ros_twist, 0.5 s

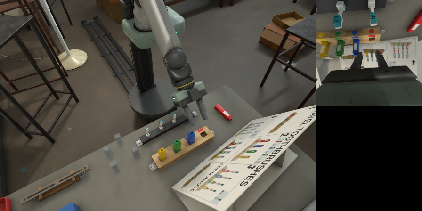R 729 -161 104, 69 0 -72, -2 100 -1, 41. Camera 1018 -453 688, -56 27 -78, 50 87 -6

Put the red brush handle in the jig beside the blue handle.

twist: {linear: {x: 0.003, y: 0.122, z: -0.049}, angular: {x: -0.02, y: 0.71, z: 0.03}}
gripper: {position: 0.041}
